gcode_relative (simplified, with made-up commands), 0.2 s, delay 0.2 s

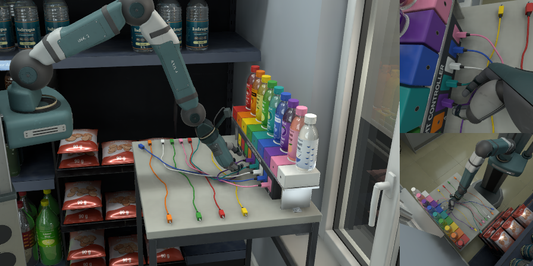R 642 -198 50, 83 25 -50, -22 -67 -71, 14, tips 17 26 125, 15 66 125, 6 44 75. Base. Camera -174 -1384 752, 45 80 -39, 87 -48 1

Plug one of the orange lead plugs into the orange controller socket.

G91 G1 X-22.4 Y-8.9 Z9.2 A-5.0 B1.9 C5.5 S11.0
M100 (index) 0.3 -2.3 0.0
